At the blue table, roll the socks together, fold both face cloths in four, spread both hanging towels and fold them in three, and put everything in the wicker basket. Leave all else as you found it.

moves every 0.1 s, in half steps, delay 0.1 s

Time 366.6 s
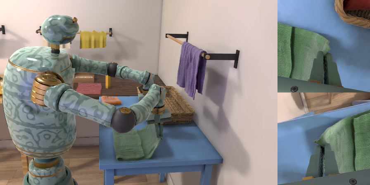C519 R530658531513599503402513485006e489607465 L522658593514599502598486516004e464606643

hold
hold
R489494496499500490500 L489494496501500492500
R476490494501500480500 L476490494503502482500
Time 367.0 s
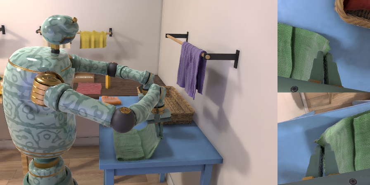C519 R530658531513599503402513485006e489607465 L522658593513599502598487516004e464606643

R457486490501500477500 L458486492504502478500
R444484488503500479500 L444482488504500478500
R440484486503500479500 L438484488503500479500
R438488488503500479500 L438488488503500479500
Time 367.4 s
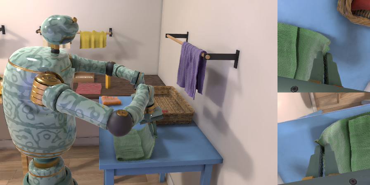C519 R521655529530595505406530485006e485606455 L513655591530595505594470515004e459606651

R440498489501502480500 L443498489503500482500
R444510491501502483500 L444510491504500483500
R447522491502500485500 L445522492502500485500
R447530491502500485500 L445528492502500485500
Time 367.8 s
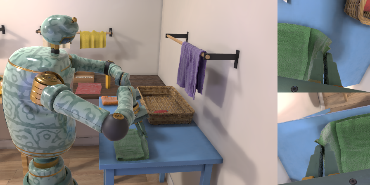C519 R510655527542591506410542486006e483607451 L502655589541591506590458514004e456607653

R450532491501500486500 L449530494502500485500
R452534494501500486500 L452534494502500485500
R456534493 L456534493
R458534495500500494500 L459534493500500494500
